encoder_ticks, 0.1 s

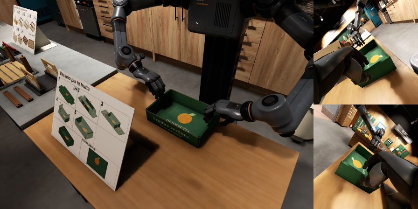R joints 63 68 -90 95 -24 36 85, 515 -73 94, 3 31 -95, 9 95 31, 29, tips 16 24 123, 26 70 124, 6 70 124, -15 70 121. L joints 39 64 -53 72 -44 72 80, 539 220 95, -1 -32 -95, 5 95 -32, 29, tips 17 -24 123, 26 -70 125, 6 -70 124, -15 -71 121. Torso joints 626. Base. Camera 1073 359 642, -59 -47 -66, -57 82 -7
2766,2819,1029,3133,1770,2455,3011,29,16,24,123,26,70,124,6,70,124,-15,70,121,2494,2780,1450,2864,1552,2872,2959,29,17,-24,123,26,-70,125,6,-70,124,-15,-71,121,626,0,0,2048

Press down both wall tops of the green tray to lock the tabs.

2732,2810,1043,3114,1790,2466,2974,29,16,24,124,26,69,124,6,70,124,-15,70,120,2486,2762,1446,2830,1560,2883,2930,29,17,-24,123,26,-69,125,6,-70,124,-14,-70,120,626,0,0,2048
